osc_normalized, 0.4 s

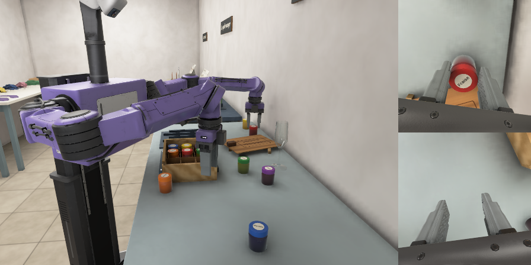R 493 -45 105, 0 0 -100, -9 100 0, 51. L 453 635 50, 0 0 -100, 96 28 0, 43. Base. Camera 773 -690 434, -42 86 -30, 90 43 -1

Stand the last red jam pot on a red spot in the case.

[0.457, -0.353, 0.000, 0.008, -0.008, -0.231, -0.09, 0.000, 0.000, 0.000, 0.000, 0.000, 0.000, 0.14, 0.000, 0.000, 0.000]
